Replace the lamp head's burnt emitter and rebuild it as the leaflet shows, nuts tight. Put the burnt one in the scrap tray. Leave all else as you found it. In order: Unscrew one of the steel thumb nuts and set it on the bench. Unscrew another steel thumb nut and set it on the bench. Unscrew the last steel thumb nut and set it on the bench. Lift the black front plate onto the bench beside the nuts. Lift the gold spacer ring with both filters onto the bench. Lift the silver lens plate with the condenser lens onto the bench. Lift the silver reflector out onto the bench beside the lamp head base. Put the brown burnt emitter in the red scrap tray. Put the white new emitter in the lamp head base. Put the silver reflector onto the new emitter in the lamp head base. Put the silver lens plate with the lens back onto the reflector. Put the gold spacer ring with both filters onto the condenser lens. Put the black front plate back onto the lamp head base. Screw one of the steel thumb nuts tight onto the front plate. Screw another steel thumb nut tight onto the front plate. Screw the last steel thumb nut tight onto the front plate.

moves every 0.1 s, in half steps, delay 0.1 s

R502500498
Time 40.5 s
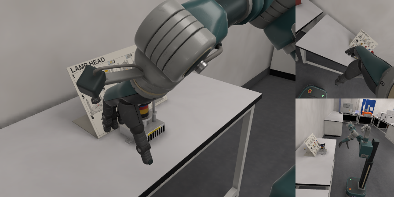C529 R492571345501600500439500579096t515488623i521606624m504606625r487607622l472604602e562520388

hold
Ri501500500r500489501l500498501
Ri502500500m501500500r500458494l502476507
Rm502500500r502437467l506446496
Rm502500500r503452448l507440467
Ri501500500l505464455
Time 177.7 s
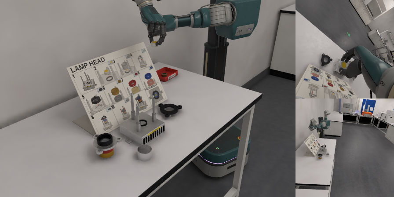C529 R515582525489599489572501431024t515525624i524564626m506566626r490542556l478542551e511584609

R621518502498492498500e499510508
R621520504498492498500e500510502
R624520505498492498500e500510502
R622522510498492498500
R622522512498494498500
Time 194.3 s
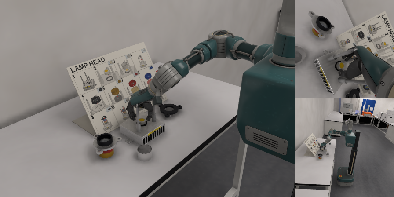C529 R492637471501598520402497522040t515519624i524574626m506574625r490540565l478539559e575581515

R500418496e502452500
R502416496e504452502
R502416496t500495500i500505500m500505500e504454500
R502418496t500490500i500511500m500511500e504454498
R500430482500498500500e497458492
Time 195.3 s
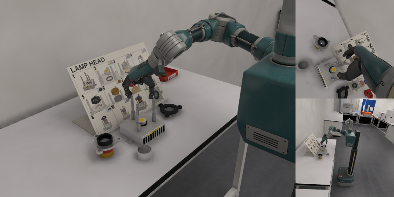C529 R493613455501598520402497519061t515509624i524585626m506585625r490540566l479539560e566566509

R509564404500494502500
R508576418500494502500e447534460
R507588437500494500500e458540467
R505598455
R503594473500496502500
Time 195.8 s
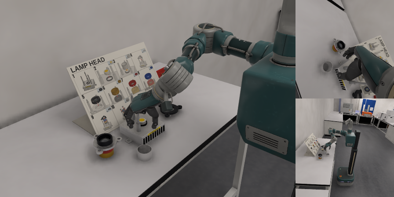C529 R495633437499598521401496514061t515509624i524585626m506585625r490540566l479539560e554576500

R503576488
R501548494
R502522498
R502506498
hold
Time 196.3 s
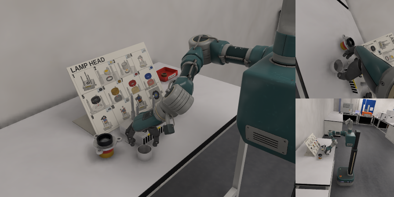C529 R495644436497598521401494513061t515509624i524585626m506585625r490540566l479539560e553583499

hold
R500518498
R500536498t500504500i500497500m500497500e497518494
R500544496t500506500i500495500m500495500e498518496
R500536498m500495500
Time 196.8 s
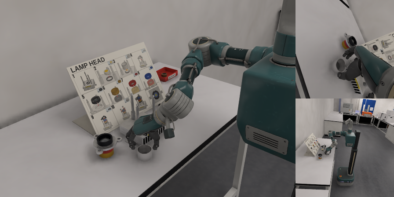C529 R495649436497598521401495513055t515512624i524582626m506582626r490540566l479539560e552586498

R502522498t500504500i500495500m500495500
R502510498t500504500i500495500m500495500
Rt500504500i500495500m500495500
R500500498t500499500i500499500m500499500
Rt500505499i499498499m500498499l500500499
Rt501512498i499495499m500495498r500500497l500500497
Rt501516498i499493499m500493498
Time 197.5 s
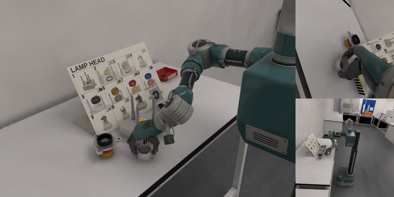C529 R495652436497598521401495513046t515516624i524577625m506577625r490540565l479539558e552587498

Rt501514498r500500497l501500497
Rt501515498i499492499m500492498r500500497l501501498
R500486498l501501498
R500460498r500500497l500500498
R500428498
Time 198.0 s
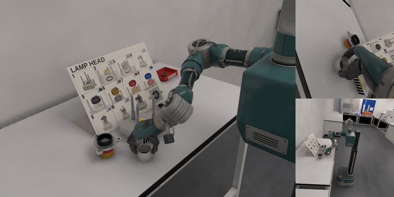C529 R495649436497598521401494513045t515516624i523576625m506576625r490540560l479540554e552586498

R502404498i500493499m500493499r500501497l500500498e503444508
R502390504
R499384512
R499388528r500501498l500501499e531436524
R497396545e542442531
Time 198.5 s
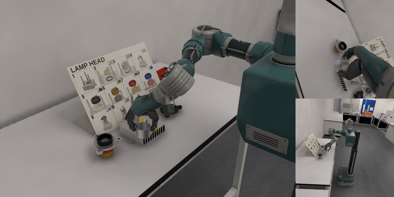C529 R495623438497598521401494513045t515516624i524576625m506577625r490541557l479540552e556571502

R497408561e553450536
R495418575r500501499l500501499
R494432587
R493446591
R494470585
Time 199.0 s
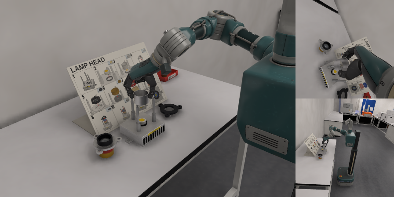C529 R493604458497598521401495513045t515516624i524576625m506577625r490543556l478542551e571562511

R494498571
R494528553
R496554535500500500500
R498568518e514538512
R501572506e507534507
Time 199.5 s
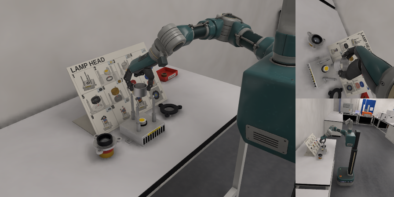C529 R492611471498598520401495513045t515516624i524576625m506577625r490543556l478542551e578569516

R500570500
R500570496
R500572496
R500572496
R502566498
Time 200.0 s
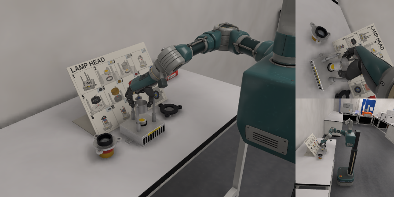C529 R492630471498598520401495513045t515516624i524576625m506577625r490543556l478542551e578579517

R502558498
R500540498e502522500
R500520498e500506500
R500504496
hold
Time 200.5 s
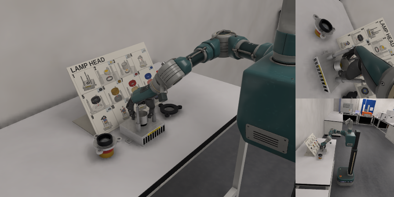C529 R492639471498598520401495513045t515516624i524576625m506577625r490543556l478542551e578584517

hold
hold
R500502498
R500506498502500500500
R502510498
R502510496
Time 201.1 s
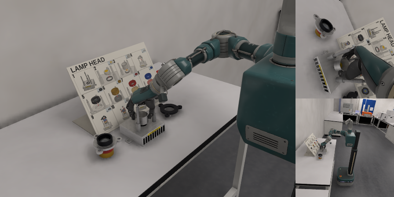C529 R492639472497598521401495513045t515516624i524576625m506577625r490543556l478542551e578584517

R502510496
R500508496
R500504498
hold
hold
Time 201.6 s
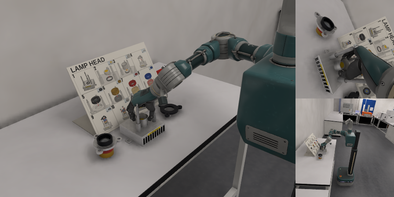C529 R492641471498598521401495513046t515516624i524576625m506577625r490543556l478542551e578585517

Rt500507499i499496500m500496499
R500498498t500499500i500499500m500499500
Ri500501500m500501500
Rt500499500i500502500m500502500
Rt500499500i500503500m500503500
R500494498t500498500i500503500m500503500
R500476496t500494500i500506500m500506500r500500503l500499503
R502454496t500495500r500499503
R502434496r500498507l501498506
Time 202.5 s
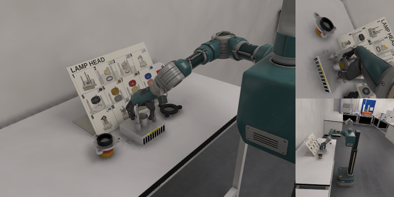C529 R492638471497598521401495513058t515510624i524583625m506583626r490542557l478541552e578583517

R500424498r500500504l500499503
R500422498r500500504l500500503e502450500
R500422498t500498500i500503500m500502500l500500502
R497422494t500493500i500508500m500508500r500500502
R495426491t500487500i500513500m500513500r500500502
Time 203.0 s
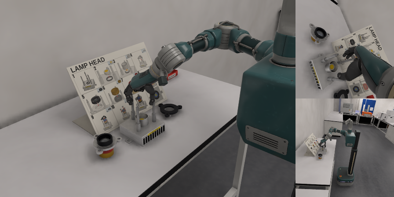C529 R492619472497598521401495513064t515507624i524586625m506586626r490541564l478540558e578572517

R482440480498500500500t500487500i499512500m500513500l501500501
R468462466496502500500i500508500r500499501
R450496450492504499500i500503500e442492467
R436522439490504499500l500499501
R429540432488506497500
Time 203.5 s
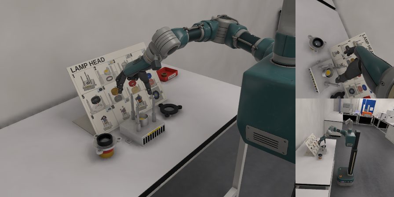C529 R484610464498599517401496515093t515493624i524601626m506600626r490540566l479540559e567568510

R429546430488506497500
R427546428488506499500
R429548430488506501500
R436556437488506501500e443536442
R445564448490506501500
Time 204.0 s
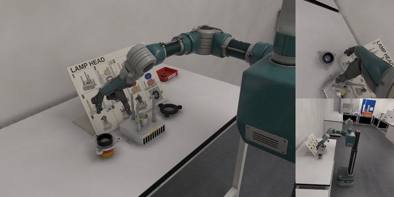C529 R468621448500600508402499519093t515493624i524601626m506601626r490540566l479539560e552575499

R466562466492504501500
R484550484
R498528496498502502500
hold
R502500498
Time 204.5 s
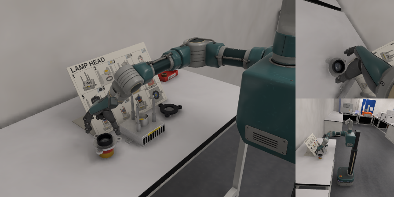C529 R460634440500600502403500523093t515493624i524601626m506601626r490540566l479539560e546583491

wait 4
R502500500
hold
R502500500
hold
hold
R502522498
R502546498t500502500i500498500m500498500
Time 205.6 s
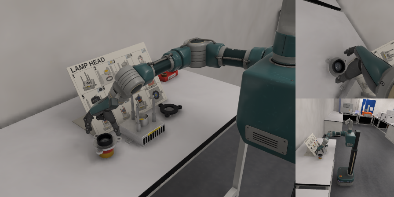C529 R460634441500600502403500523093t515493624i524601626m506601626r490540566l479539560e546584491

R500558498t500504500i500495500m500496500
R500550498t500504500m500496500
R502530498t500504500i500496500m500496500
Rt500504500i500496500m500496500
R502500500t500499500i500496500m500496500
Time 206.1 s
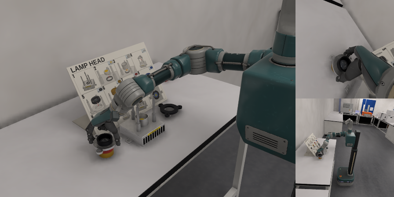C529 R460645441500600502403500523082t515498625i524595626m506595626r490540566l479539560e546590491

Ri500496500m500495500
Ri500501500
Rm501500500
Rt500509501i500497500m500497499l500500499
Rt501518501i499491500m500493499r500500497l501500497
Rt501524501i499488500m500489499
